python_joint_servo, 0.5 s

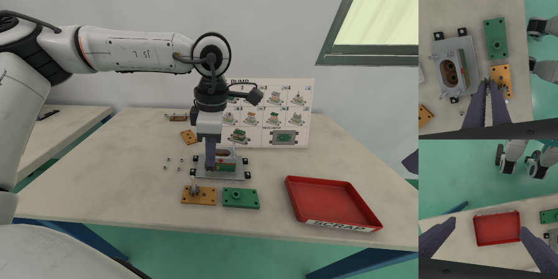R joints 145 47 -116 96 -52 103 -135, 400 -259 273, 0 1 -100, 0 100 1, 128. L joints 120 37 -102 109 -67 88 -2, 404 142 137, 1 1 -100, -95 -33 -1, 11. Torso joints 297. Base. Head 24 38. Camera 149 35 429, 72 32 -62, 40 -92 0
right.servo_j([2.539, 0.817, -2.030, 1.678, -0.908, 1.794, -2.355])
right.gripper.move(0.128)
left.servo_j([2.088, 0.653, -1.786, 1.909, -1.166, 1.543, -0.033])
left.gripper.move(0.011)
torso.move(0.297)
base.move(0.000, 0.000, 0.000)
head.move(0.414, 0.668)

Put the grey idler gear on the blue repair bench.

right.servo_j([2.538, 0.819, -2.031, 1.683, -0.911, 1.791, -2.353])
left.servo_j([2.074, 0.719, -1.818, 2.088, -1.198, 1.472, 0.055])
left.gripper.move(0.000)
torso.move(0.299)
head.move(0.412, 0.667)
